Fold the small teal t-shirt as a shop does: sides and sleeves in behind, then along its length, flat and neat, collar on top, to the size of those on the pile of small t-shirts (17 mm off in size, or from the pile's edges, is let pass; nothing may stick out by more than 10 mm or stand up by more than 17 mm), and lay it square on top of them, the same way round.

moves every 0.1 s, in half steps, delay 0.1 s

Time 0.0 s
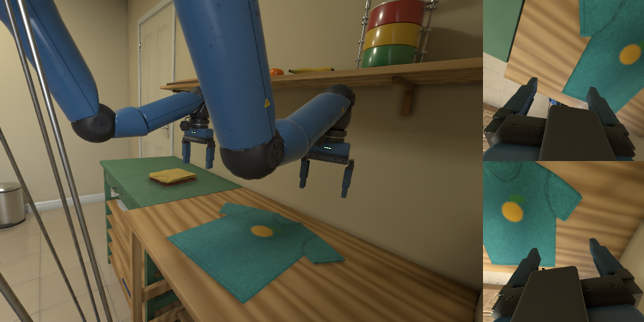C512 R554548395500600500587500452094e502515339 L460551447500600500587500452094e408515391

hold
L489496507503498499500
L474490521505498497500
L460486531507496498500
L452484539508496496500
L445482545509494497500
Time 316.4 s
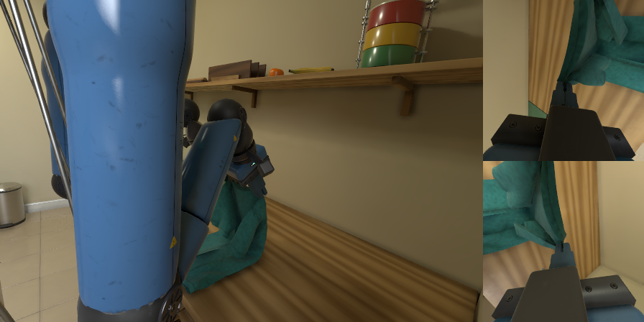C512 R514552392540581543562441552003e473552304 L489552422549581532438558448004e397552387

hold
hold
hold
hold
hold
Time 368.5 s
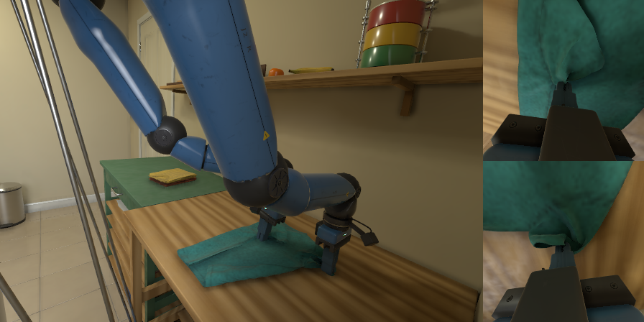C512 R563600387500600500574500567002e505524335 L521598415487598514565519427003e453518395

L503502497
hold
hold
hold
L503500499500500500511
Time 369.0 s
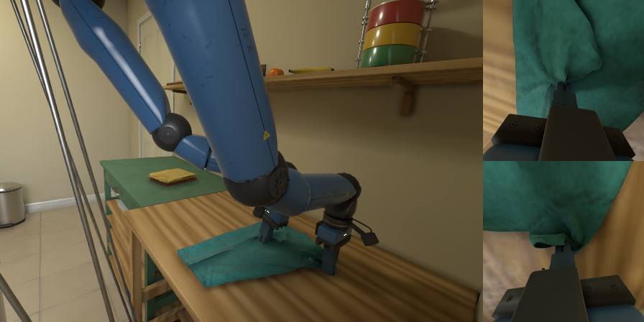C512 R563600387500600500574500567002e505524335 L521599414486598515565521427003e454517395

L503500497500500500517
L504500495
L502500494
L504492495499500497500
L504484495497500495500
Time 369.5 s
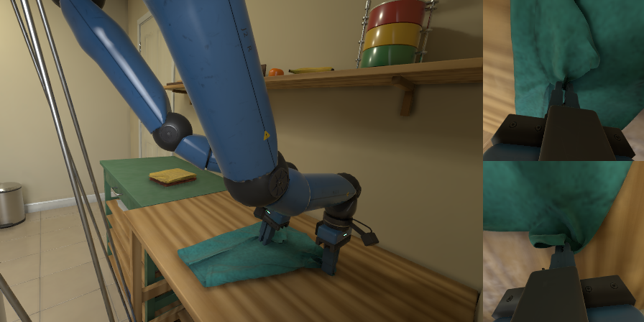C512 R563601387500600500574500567002e505524335 L522599413486598515565520427020e454517395

L504480493496500492500
L505478491496500488500
R500502500502498501500 L506480487494500485500
R500500500505498504500 L507482484492500485495
R502496501508496507500 L511484478491500482500
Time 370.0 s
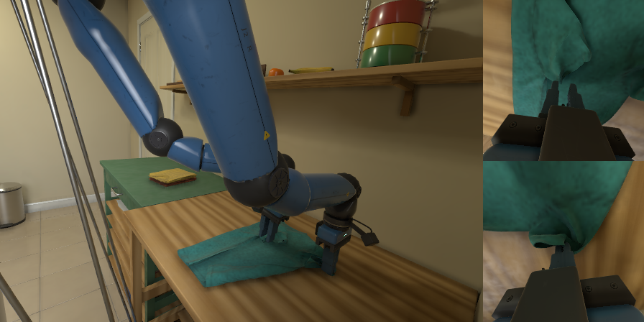C512 R563600387499600501574500567002e505524335 L523593410497599511567510426020e446522394

R502494501510496508500 L514486475492502480492
R502492501510496509500 L518488472490502478500
R502492501511494510500 L518488470490502478491
R502494501510496508500 L519492468490504478500
R500496500508498507500 L519496466490504478500
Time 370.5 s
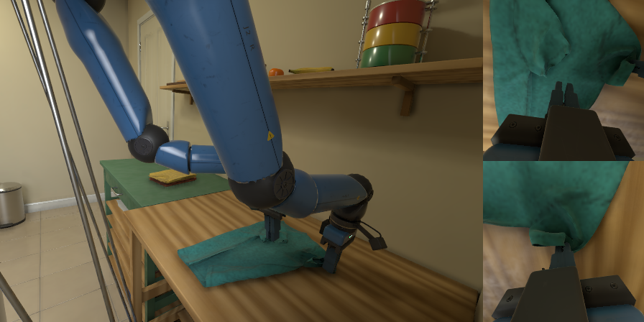C512 R564599387491599510571500570002e507524333 L528589403517599502566491425008e438526393

R501498498506498506500 L520502464490504478500
R501500498505500504500 L523506461490504478492
R500500500503500503500 L526512458490504480500
R498500499503500503500 L526518458490504480500
R500500500503500503500 L520520464491504482500
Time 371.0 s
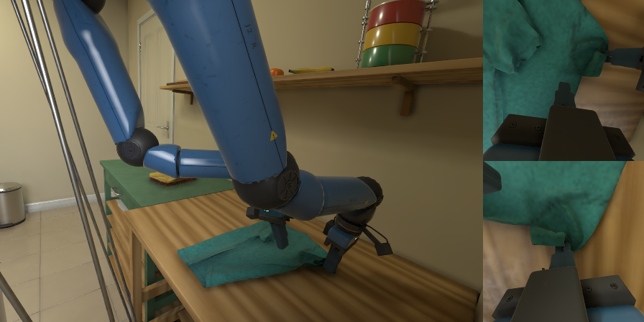C512 R564598387486598515571499571002e508523333 L535591392536593492559471425000e434528391

R500500500503500503500 L515522473494504487500
L510524482
R500500500502500501500 L503526490
R500500500502500501500 L500524494
L499518496
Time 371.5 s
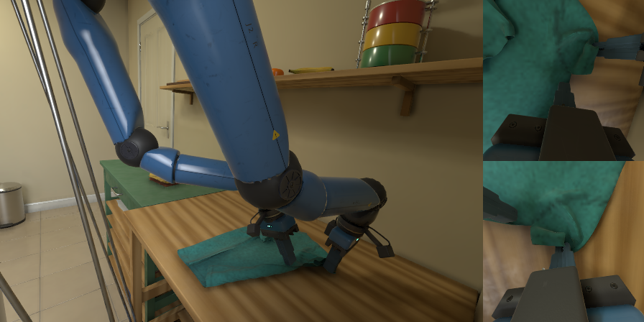C512 R564599387484597517571499571002e509523332 L538598387543590488555464425000e435528390

R500498500502498501500 L501510498
R500498500502496501500
R503500499501492498500
R504500499501488498500
R506500500503484497500
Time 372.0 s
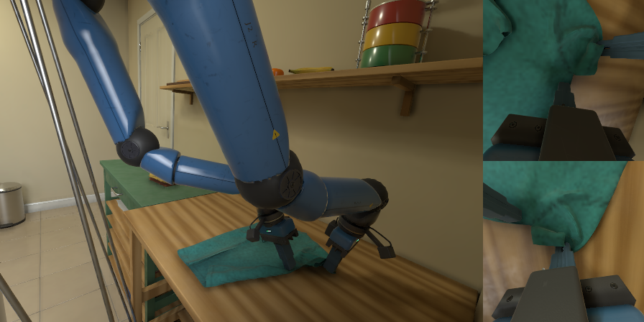C512 R564599387484597518567498574002e509523332 L538599386543590488555464425000e435527390

R508500501503480497500
R509500499504476495500
R511498499504474495500
R511498499506472496500
R513498500506470494500
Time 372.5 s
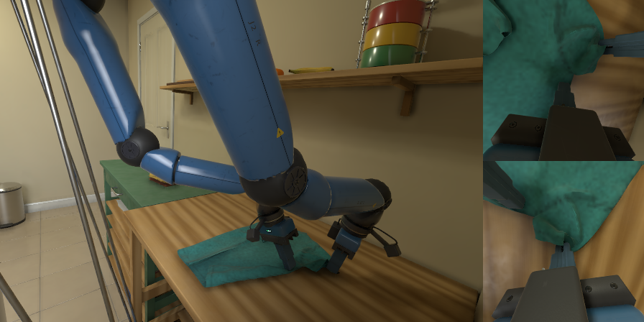C512 R566598387484597517550493586002e512522333 L538599386543590488555464425000e435527390

R513500498506468494500
R513500498504466493500
R513498498504464493500
R513498498506466494500
R509500499503480497500
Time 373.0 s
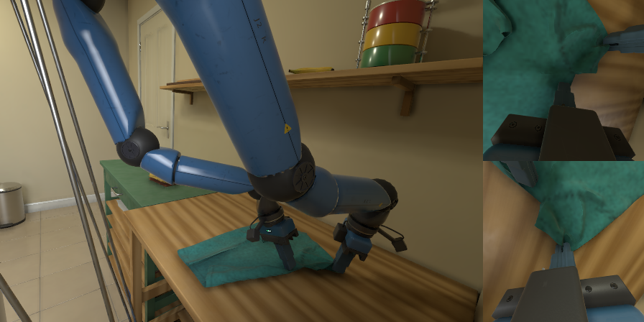C512 R570598386484597518519486597002e514520334 L538599386543590488555464425000e435527390

hold
hold
hold
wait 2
L496490501501500503500
L491478501501502504500
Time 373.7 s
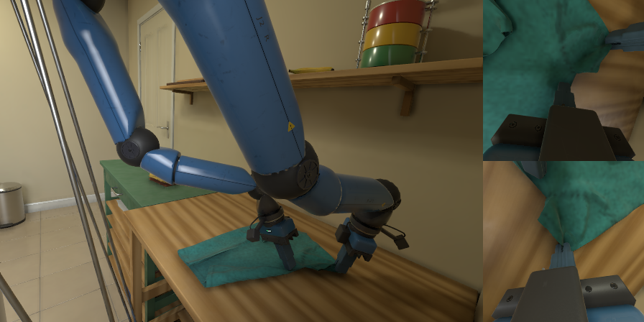C512 R570598386484597517514485598002e515520334 L538599386543590488555464425000e435528390

L489472503502504507500
L483472501504504508510
L477474501506506508506
L468476500506510508509
L461478498508516509500
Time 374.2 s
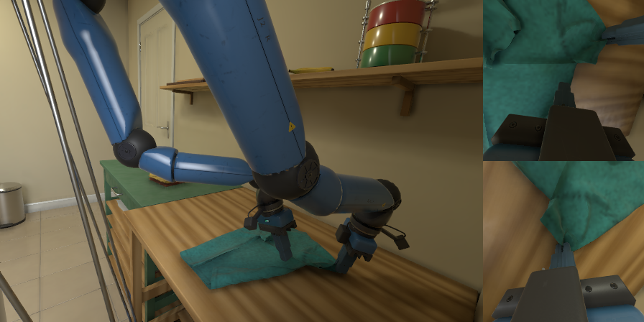C512 R570598386484597517514485598002e515520334 L533592387536593490554470421000e432529390

L451480495511520512514
L445480495513524513500
L443484494511526512506
L446488493510524514500
L447492495510524514504
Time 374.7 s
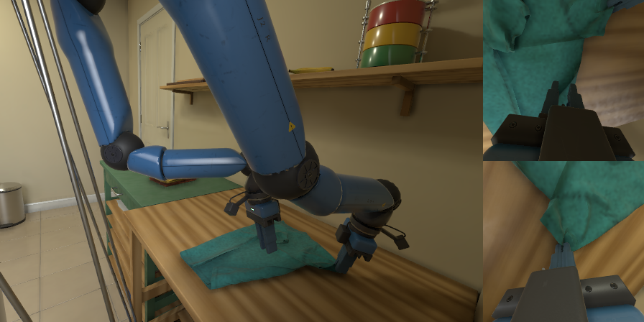C512 R570598386484597517514485598002e515520334 L519587385524597492538483409020e424531389

L451496495509524511500
L453502495507522511505
L456502494507522511500
L454502493505524510504
L456504494505524510500
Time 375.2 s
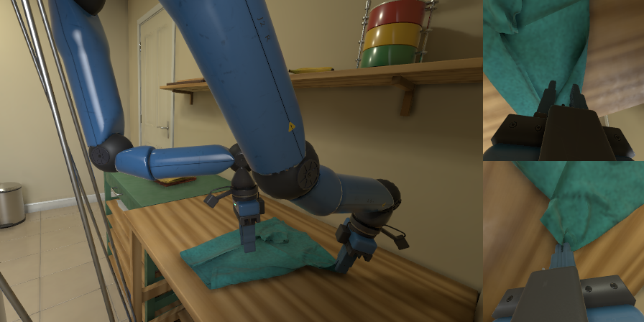C512 R570598386484597517514485598002e515520334 L505586383512599496518494402033e418532388

L455508496505522510504
L456510494505522510500
L458510495506522508503
L458514495504522508500
L460516493503522509500
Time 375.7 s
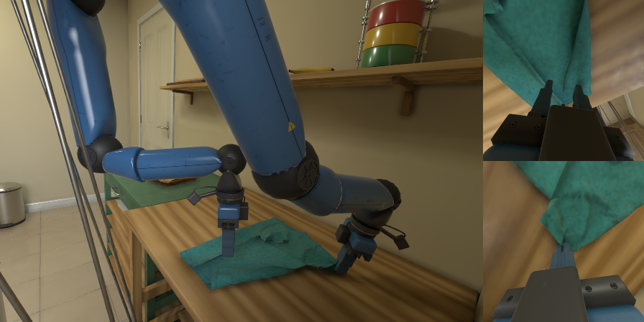C512 R570598386484597517514485598002e515520334 L493589382503600499496500400040e411533388

L476510496502514507500
hold
hold
hold
L503510497500490500495
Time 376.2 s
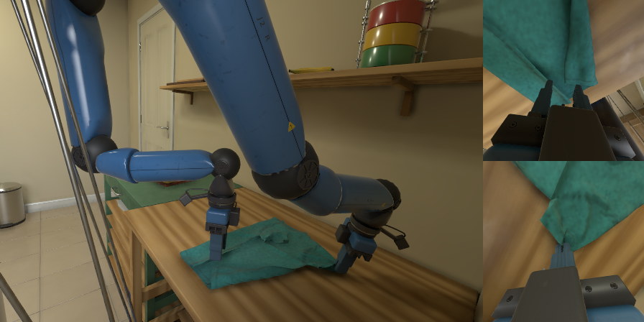C512 R570598386484597517514485598002e515520334 L489591381499600500488500401040e410533388

L504520493500482500491
L505522491500480500500
L506518494501482498489
L506516496501488498500
L503516499500492500500
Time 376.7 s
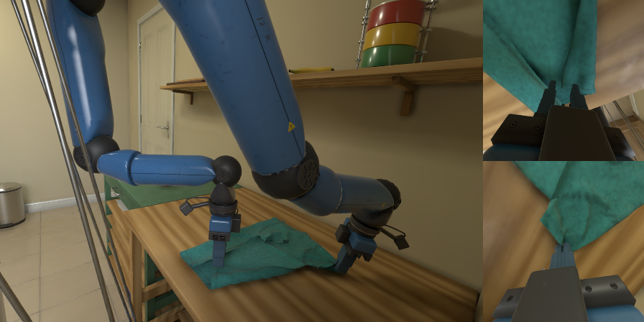C512 R570598386484597517514485598002e515520334 L490595380500600501503501400029e411533388

L500514500
L500512500
L498510499
L500508500
L500508500
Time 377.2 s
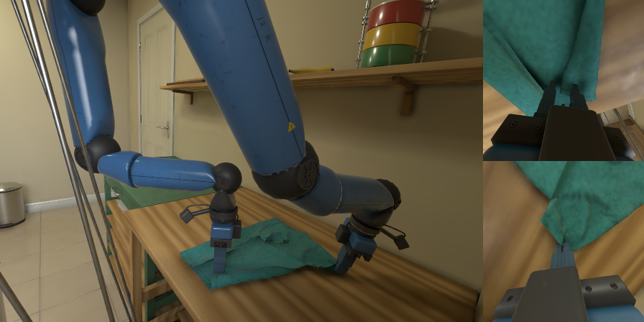C512 R570598386484597517514485598002e515520334 L490599380500600500505500400029e412533388

L500508500
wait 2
L500500500500500500494
hold
L500500500500500500494
hold
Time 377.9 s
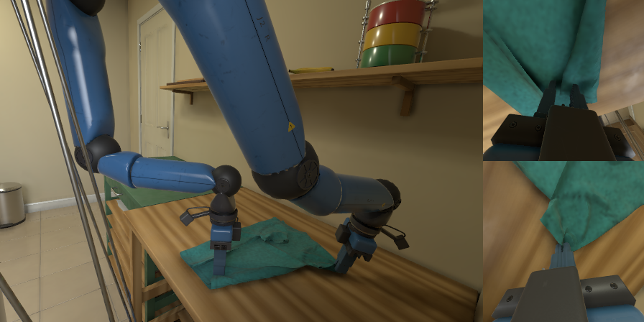C512 R570598386484597517514485598002e515520334 L491600380500600500505500400029e412533388

hold
hold
L498502499500500500493
L499502497
L500500494500500500490
L501500492500500500490
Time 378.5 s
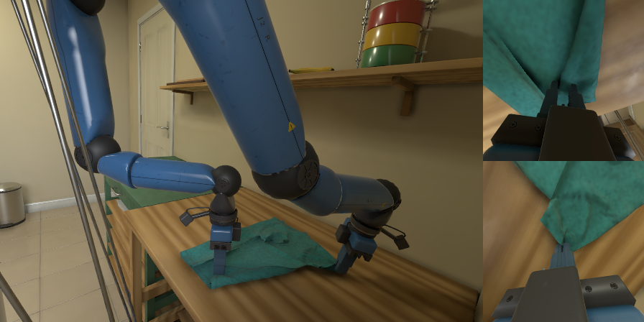C512 R570598386484597517514485598002e515520334 L490600379500600500505500400014e412533388

L500500494500500500493
L500500494
L500502494500500500495
L501502492
L500500494
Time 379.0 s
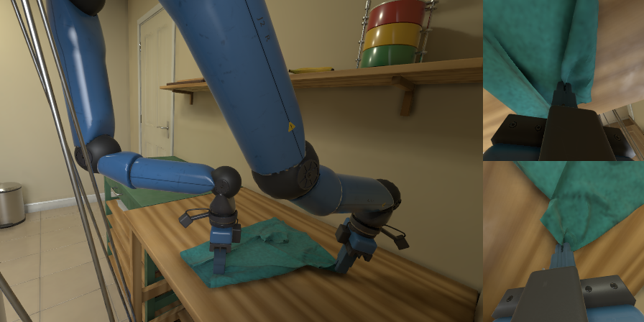C512 R570598386484597517514485598002e515520334 L491600377500600500505500400002e412533387

L499500496
L499500496
hold
hold
hold
R497484503503492499500 L501496498500498500500
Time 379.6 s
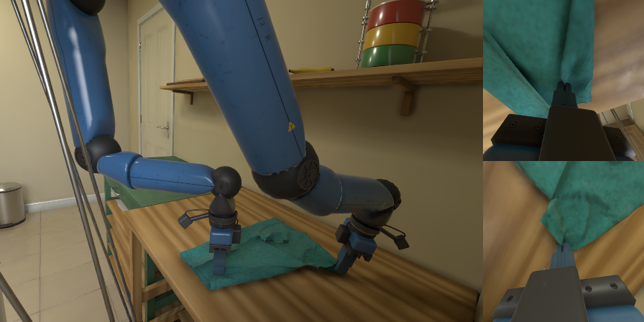C512 R570598386484597517514485598002e515520334 L491600376500600500505500400002e412533387

R493472508503486497500 L501490496500494500500
R490468511503484497500 L502488494500492500500
R488468511503482497500 L500488494500492500500
R487468513503482497500 L500490494500492500500
R487468515503482497500 L500490494500490500500
